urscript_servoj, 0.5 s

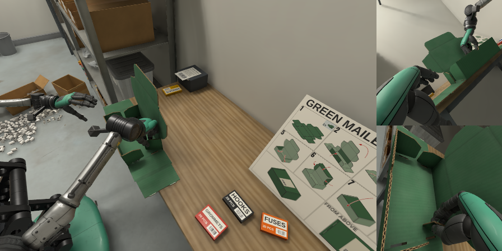R joints 36 31 -37 92 50 -61 -25, 549 -115 847, 14 -6 -99, 59 81 3, 0, tips 15 38 124, 24 50 124, 6 51 124, -11 43 56, -22 42 51. L joints -23 29 1 102 140 -37 -118, 412 205 821, 63 -49 -60, -46 39 -80, 96, tips 15 12 123, 21 -106 124, 4 -107 125, -13 -107 122, -28 -101 104. Torso joints 288. Base. Camera 419 -568 1394, 40 58 -72, 83 -56 1
servoj([0.6314, 0.5439, -0.6479, 1.6063, 0.8756, -1.0680, -0.4379]) # right
rq_move(255) # right
set_thumb([0.015, 0.038, 0.124]) # right
set_index([0.024, 0.050, 0.124]) # right
set_middle([0.006, 0.051, 0.124]) # right
set_ring([-0.011, 0.043, 0.056]) # right
set_little([-0.022, 0.042, 0.051]) # right
servoj([-0.3927, 0.5145, 0.0246, 1.7820, 2.4376, -0.6460, -2.0565]) # left
rq_move(0) # left
set_thumb([0.015, 0.012, 0.123]) # left
set_index([0.021, -0.106, 0.124]) # left
set_middle([0.004, -0.107, 0.125]) # left
set_ring([-0.013, -0.107, 0.122]) # left
set_little([-0.028, -0.101, 0.104]) # left
set_torso([0.288])
set_base([0.000, 0.000, 0.0000])

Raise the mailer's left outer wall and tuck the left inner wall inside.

servoj([0.6335, 0.5373, -0.6511, 1.5823, 0.8845, -1.0692, -0.4462]) # right
set_thumb([0.022, 0.068, 0.109]) # right
set_index([0.020, 0.038, 0.118]) # right
set_middle([0.004, 0.034, 0.114]) # right
set_ring([-0.010, 0.043, 0.056]) # right
set_little([-0.021, 0.041, 0.051]) # right
servoj([-0.1435, 0.1172, 0.1685, 1.1735, 2.5380, -1.1958, -2.4959]) # left
set_middle([0.004, -0.106, 0.125]) # left
set_little([-0.029, -0.105, 0.102]) # left
